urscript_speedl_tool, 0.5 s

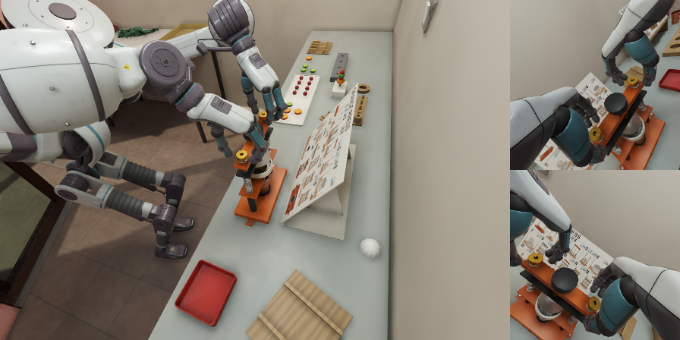R -82 415 434, 1 100 0, 97 -1 -24, 47, tips 22 24 154, 34 92 155, 10 91 154. L -23 417 593, 0 100 0, -69 0 72, 47, tips 21 -24 153, 34 -92 155, 9 -91 154. Base. Camera 697, -8 74 66, 99 11 0

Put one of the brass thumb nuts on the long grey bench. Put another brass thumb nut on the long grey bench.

speedl(in_tool([-0.001, -0.001, 0.000, 0.00, 0.00, 0.00]), a=5) # right
rq_move(189) # right
set_thumb([0.000, 0.017, 0.000]) # right
set_index([0.000, -0.021, 0.000]) # right
set_middle([-0.002, -0.018, 0.000]) # right
speedl(in_tool([-0.001, 0.000, 0.000, 0.01, 0.00, 0.00]), a=5) # left
rq_move(188) # left
set_thumb([0.001, -0.015, 0.000]) # left
set_index([0.000, 0.021, 0.000]) # left
set_middle([0.000, 0.017, 0.000]) # left
set_base([0.000, 0.000, 0.000])
